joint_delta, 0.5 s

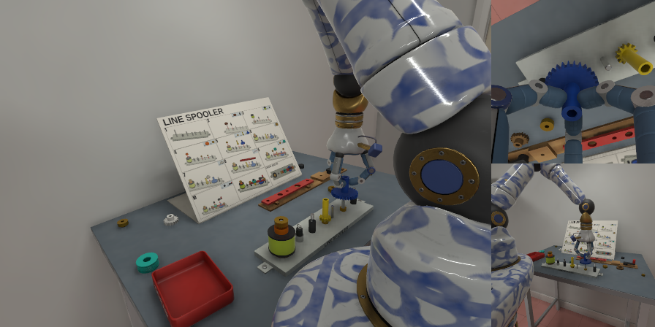R joints 28 35 -51 121 41 44 -119, 198 -361 884, 1 1 -100, 97 23 1, 12, tips 0 -16 131, 12 7 131, -12 7 131. Torso joints 529. Base. Camera 131 288 1185, 43 -83 -35, -90 -43 -8

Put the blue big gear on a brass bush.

R513516518500521486500488t500508495i490494493m510494493 B500500500
